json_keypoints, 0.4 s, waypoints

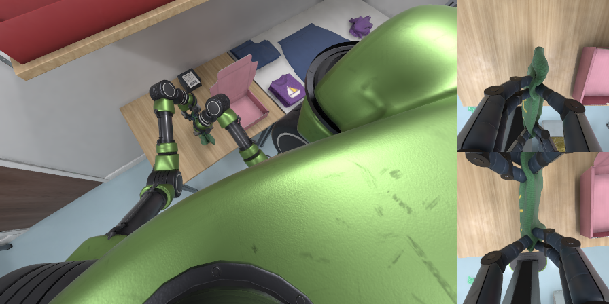R 429 -120 999, 22 0 -97, 1 -100 0, 0, tips 0 -9 145, 12 7 147, -12 6 147. L 536 -118 1000, 0 0 -100, -7 -100 0, 1, tips 0 11 145, 12 -8 147, -12 -6 147. Base. Camera 77 -31 1700, 26 -18 -95, -56 -83 0
{"right": {"points": [402.4, -120.1, 1115.8, 429.1, -109.9, 998.8, 429.4, -129.9, 998.8], "thumb": [0.0, -9.3, 144.5], "index": [11.5, 7.1, 146.7], "middle": [-11.5, 6.3, 146.5]}, "left": {"points": [536.0, -118.4, 1119.7, 535.4, -128.8, 999.7, 536.9, -108.1, 999.7], "thumb": [0.0, 10.7, 145.5], "index": [11.5, -8.2, 146.7], "middle": [-11.5, -6.2, 147.3]}, "base": [0.0, 0.0, 0.000]}

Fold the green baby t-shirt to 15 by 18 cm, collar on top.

{"right": {"points": [401.3, -103.7, 1092.9, 428.2, -92.6, 976.1, 428.5, -112.6, 975.9], "thumb": [0.0, 14.8, 131.1], "index": [11.5, -13.3, 136.3], "middle": [-11.5, -13.6, 136.1]}, "left": {"points": [536.0, -100.8, 1095.9, 535.4, -110.7, 975.9, 536.8, -90.8, 976.0], "thumb": [0.0, -15.9, 130.3], "index": [11.5, 12.0, 136.6], "middle": [-11.5, 15.0, 136.2]}}
